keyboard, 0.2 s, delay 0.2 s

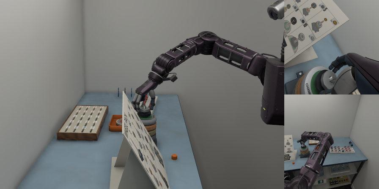R 18 428 1361, 0 100 0, -88 0 -47, 49, tips 12 8 105, 20 70 105, 5 70 105, -8 34 53, -18 34 47. Base. Camera 1492, 0 26 96, 100 -2 0

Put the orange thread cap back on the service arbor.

> d1 r4 x1 little 0 -1 1
